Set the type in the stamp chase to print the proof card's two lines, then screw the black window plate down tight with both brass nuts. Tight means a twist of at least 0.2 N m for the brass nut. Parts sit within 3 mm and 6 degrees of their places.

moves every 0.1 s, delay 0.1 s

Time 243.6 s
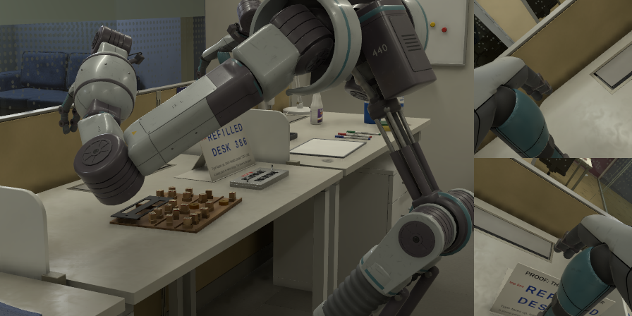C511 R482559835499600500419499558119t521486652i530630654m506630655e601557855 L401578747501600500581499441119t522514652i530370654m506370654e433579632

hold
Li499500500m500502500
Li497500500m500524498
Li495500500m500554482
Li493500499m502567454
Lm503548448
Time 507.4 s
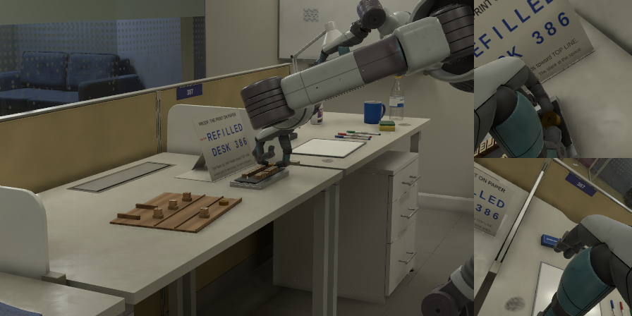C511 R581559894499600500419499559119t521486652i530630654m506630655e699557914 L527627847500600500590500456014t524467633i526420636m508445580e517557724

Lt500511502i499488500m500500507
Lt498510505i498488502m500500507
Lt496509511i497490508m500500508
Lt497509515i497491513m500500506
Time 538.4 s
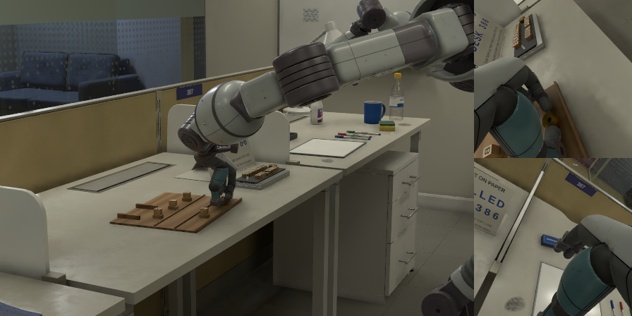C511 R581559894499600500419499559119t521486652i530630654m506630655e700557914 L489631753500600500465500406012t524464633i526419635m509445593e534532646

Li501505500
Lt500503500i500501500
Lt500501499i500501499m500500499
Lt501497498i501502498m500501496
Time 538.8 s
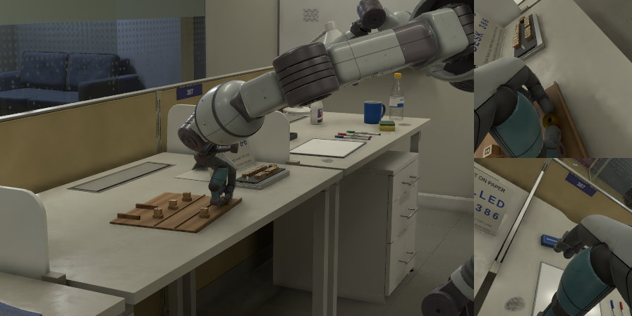C511 R581559894499600500419499559119t521486652i530630654m506630655e700557914 L489631753500600500465500406012t524466633i526421635m509445593e534532646

Li501504498
Lm500500496
Lt500496499i500505499m500500496
Lm500500496
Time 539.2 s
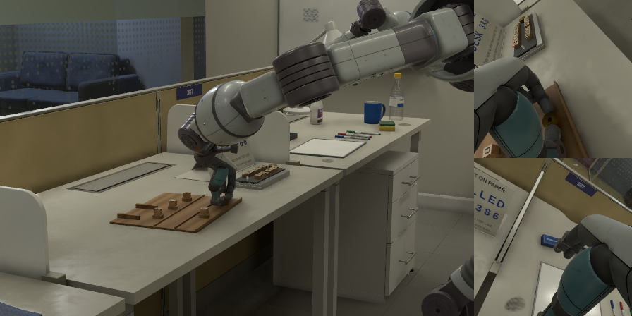C511 R581559894499600500419499559119t521486652i530630654m506630655e700557914 L489631753500600500465500406009t525464632i527423634m509446588e534532646

Lm500500496
Lt500495499i501505498m500500496
Lm500500496
L500498500i501506498m500500496
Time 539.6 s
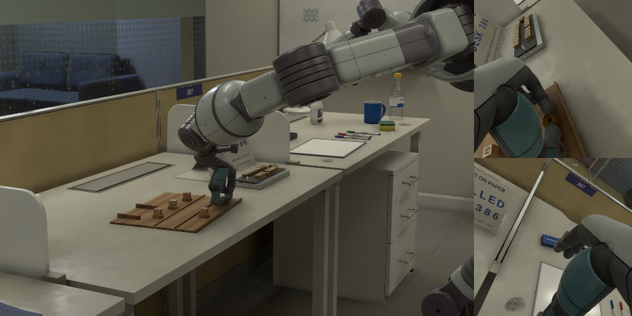C511 R581559894499600500419499559119t521486652i530630654m506630655e700557914 L489631753500600500465500406009t524463633i526423635m509446583e534532646

L500492500
L501485501m500499498
L502476504500498499500
L504473511500494499500
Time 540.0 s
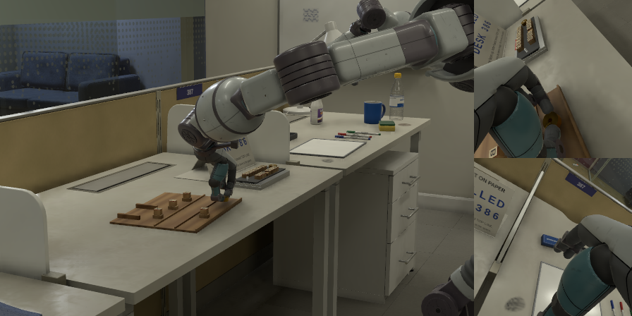C511 R580559894499600500419499559119t521486652i530630654m506630655e700557914 L490626754500600500466500406009t524464633i526423635m509445580e535531644

L507476523500484500500
L510484531500475500500
L510490532500473500500
L510494530501474500500
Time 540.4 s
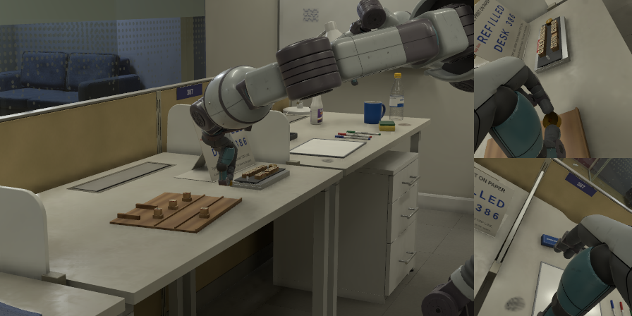C511 R581559894499600500419499559119t521486652i530630654m506630655e700557914 L493618764501600499494499400009t524464633i526423635m509445579e535529644

L510496529501475501500
L510497529501476501500
L510497529501476501500
L510498529501476501500e493514514
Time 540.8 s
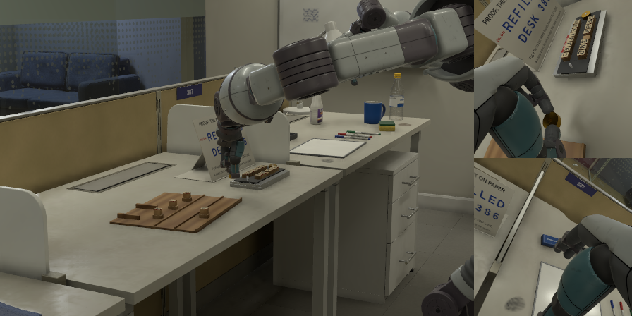C511 R581559894499600500419499559119t521486652i530630654m506630655e699557914 L497617776501600499528499404009t524464633i526423635m509445579e533530646

L511499532501474501500e493524517
L512499535500471501500e492536523
L512499538500468501500
L513501540500466501500
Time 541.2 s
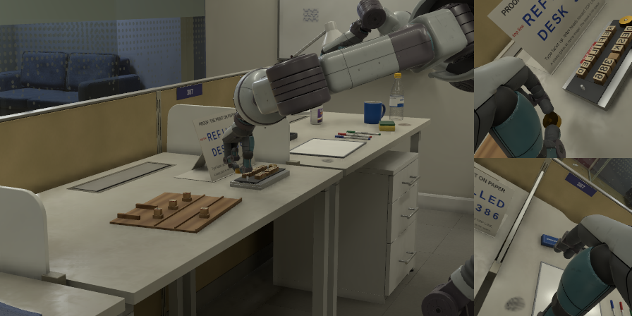C511 R581559894499600500419499559119t521486652i530630654m506630655e700557914 L501616789502600499563498422009t524464633i526423635m509445579e530542656

L513503541501467501500
L513508538500472502500
L510512529499479502500
L506515517499488501500
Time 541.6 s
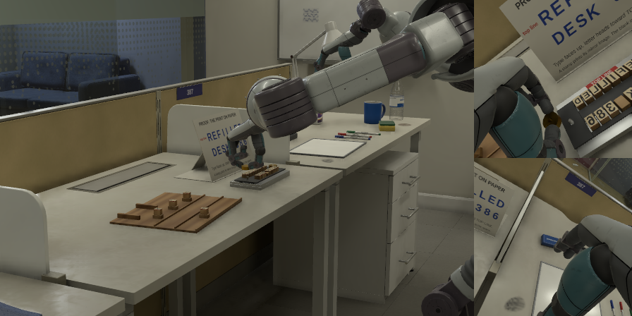C511 R581559894499600500419499559119t521486652i530630654m506630655e699557914 L506619804501600500588499452009t524464633i526423635m509445579e525556675

L502513507
L501508501
hold
hold
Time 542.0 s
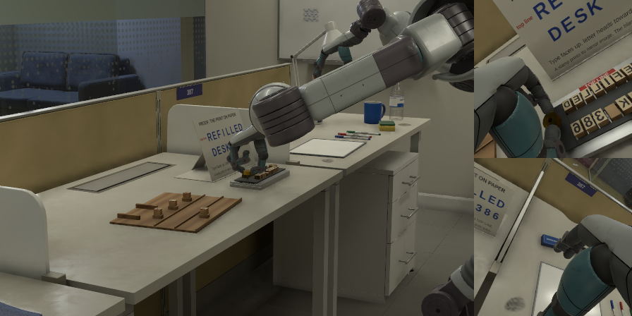C511 R581559894499600500419499559119t521486652i530630654m506630655e700557914 L506622806500600500590500456009t524464633i526423635m509445579e525559678

hold
L500501500
L499502500
L499503500
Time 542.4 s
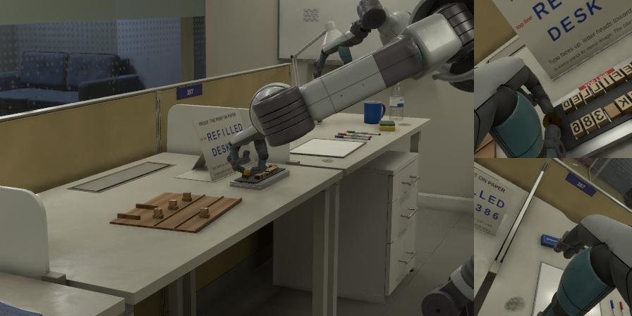C511 R581559894499600500419499559119t521486652i530630654m506630655e700557914 L506623806500600500590500456009t524464633i526423635m509445579e525559678

L500504500
L500504500
L500503500
L500503500
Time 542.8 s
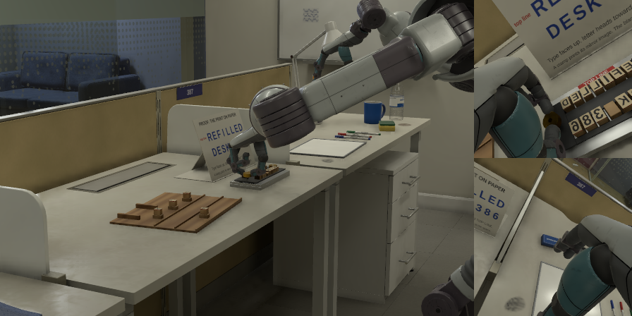C511 R581559894499600500419499559119t521486652i530630654m506630655e700557914 L506624806500600500590500456009t524464633i526423635m509445579e525559678

L500504500e499499501
L500504500e499499501
L500503500e500500501
L500502500e501501501
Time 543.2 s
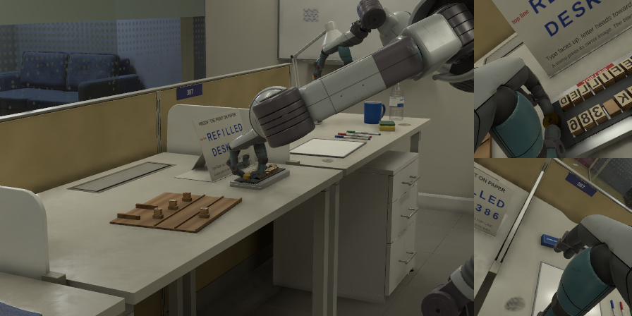C511 R581559894499600500419499559119t521486652i530630654m506630655e699557914 L506626806500600500590499456009t524464633i526423635m509445579e525559678

L500502500e500500501
L500502500
hold
L500500500
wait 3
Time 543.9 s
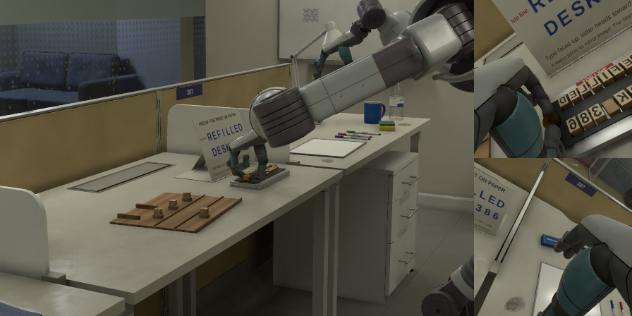C511 R581559894499600500419499559119t521486652i530630654m506630655e700557914 L506626806500600500590500456010t524464633i526423635m509445579e525559678

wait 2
Lt500496499i501505498m500499499
Lt500498499i500502499m500500499
Lt500501500i500499500m500501500
Lm500501501
Lt500501500i500499500
Lt500501500i500499500
Lt500503500i500497500
Lt500507501i499492500m500500503
Lt500510501i498490500m500500507
Lt500510503i499489500m500500507
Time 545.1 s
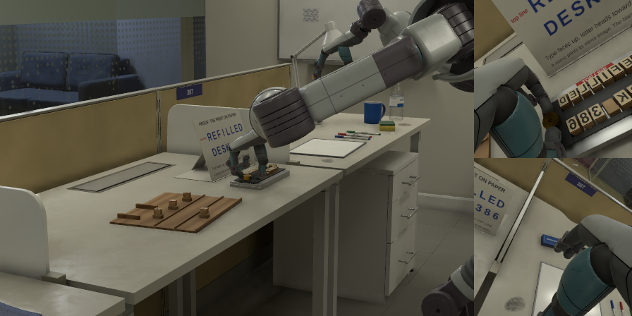C511 R581559894499600500419499559119t521486652i530630654m506630655e700557914 L506626806500600500590500456019t524470633i526416636m509445581e525559678

Lt498510508i498490505m500500508
Lt496510514i498493509m500500506
Lt498509515i497490515m500500505
Lt497515513i498490513
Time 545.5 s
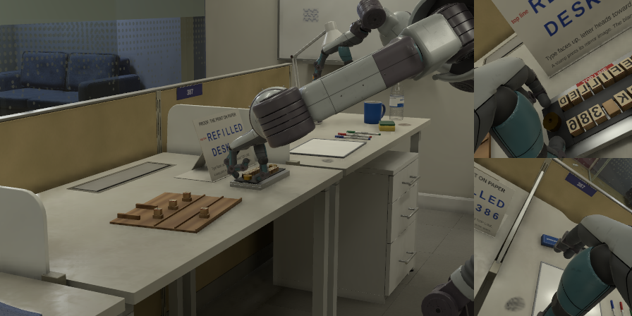C511 R581559894499600500419499559119t521486652i530630654m506630655e700557914 L506625806500600500590500456033t522478643i523404643m509446591e525559678

Lt496517508i499493508
Lt499518504i500497503
hold
Lt501519500
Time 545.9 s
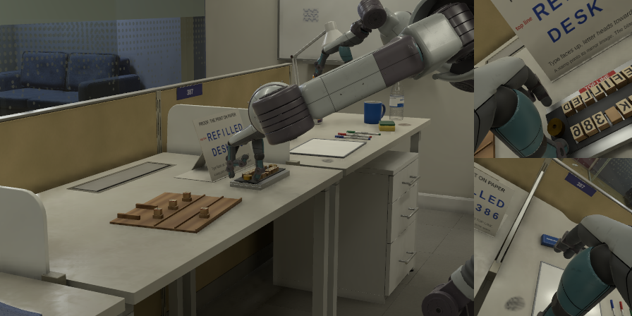C511 R581559894499600500419499559119t521486652i530630654m506630655e700557914 L506622807501600500590499456037t522477653i521394654m509445592e524558679

L503515497500500502500t501522499
L503515497t502524499
Lt501522499
Lt502506500
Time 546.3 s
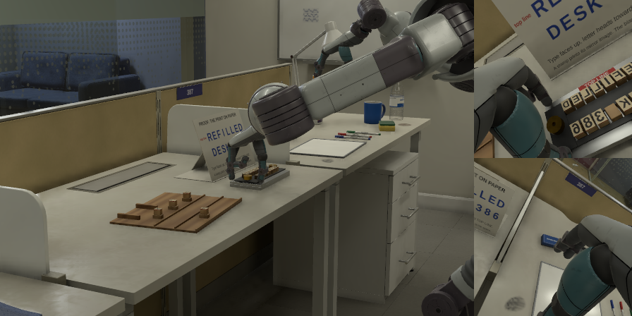C511 R581559894499600500419499559119t521486652i530630654m506630655e699557914 L506625806501600500590499456057t524498652i521395654m509445593e525559678

Lt497496502i500502501
Lt498488502i501508501m500500498
Lt498488501i501508500m500501496
Lt498489501
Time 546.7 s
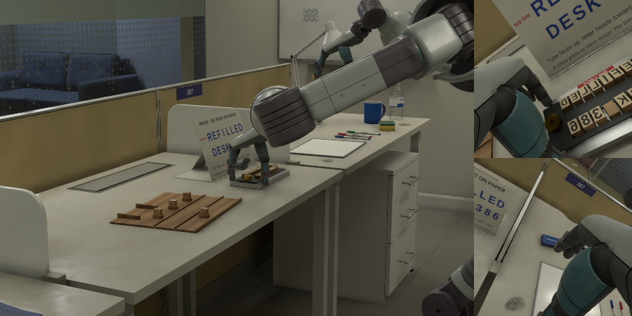C511 R581559894499600500419499559119t521486652i530630654m506630655e700557914 L506625806499600500590501456059t524500653i521395655m509445591e525559678

Lt498489501i501508500m500500496
L500503499t498488501i501509500m500500496
L500499499t498487501i501510500m500500496
L500494499500497499500t499487501i501512500m500500496
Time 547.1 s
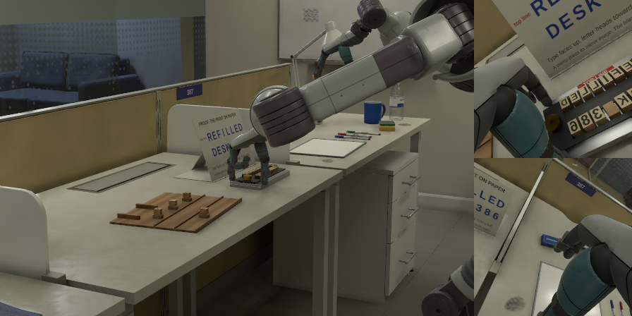C511 R581559894499600500419499559119t521486652i530630654m506630655e700557914 L506624806500600500590500456056t522497653i521394654m509446586e525559678

L500489499501493499500
L502488499501486498500t500497500i500503498m500499497
L502489500502480496500t500504499i500492500m500499499
L504491500502476495500t499504499i499489501m500500508e498508518
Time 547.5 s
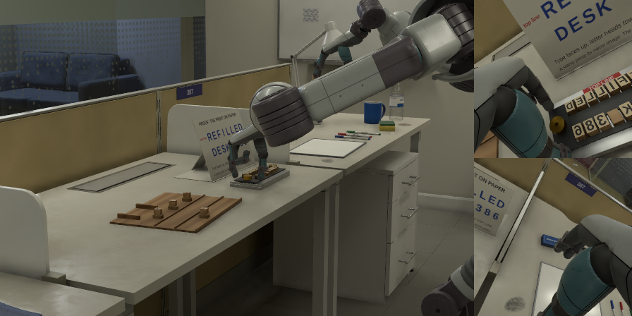C511 R581559894499600500419499559119t521486652i530630654m506630655e699557914 L507620805502600501595499468041t522486654i522404653m509445582e524560681

L504492499501473495500m500500508e497508521
L506492499501472494500t500501500m500499508e498510524
L507493499500472494500m500500504e499512525
L508494499500473494500e500513525
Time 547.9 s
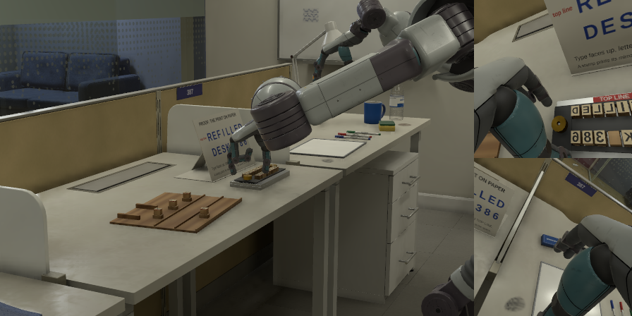C511 R581559894499600500419499559119t521486652i530630654m506630655e699557914 L509617805509599507599491505050t521490653i521394655m509445591e524564688

L509496499499474494500e500512525
L508499499499476494500e498506522
L507501500498479494500e495498519
L504504500498484495500e493491514
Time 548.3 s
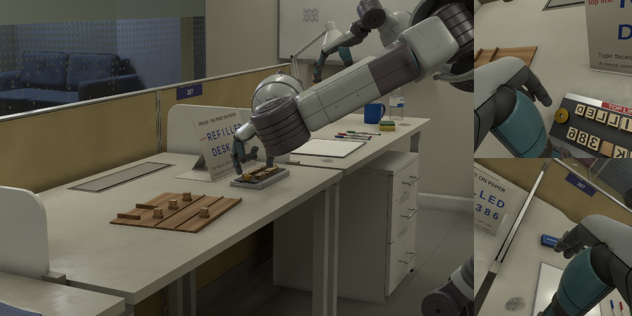C511 R581559894499600500419499559119t521486652i530630654m506630655e699557914 L512616805514598511591483539050t522491653i521394655m509446592e523567696

L503505500499488496500e493489511
L501505500499492497500e494489506
L500505500499495498500e496492504
R500500500 Le497495502
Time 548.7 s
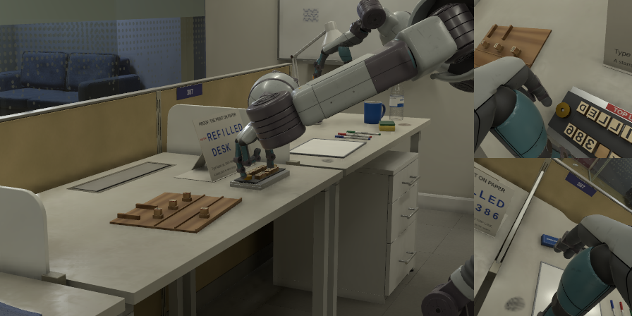C511 R581559894499600500419499559119t521486652i530630654m506630655e700557914 L514617805517598512583480553050t522491653i521394655m509446592e521563699

hold
hold
L500500500
hold
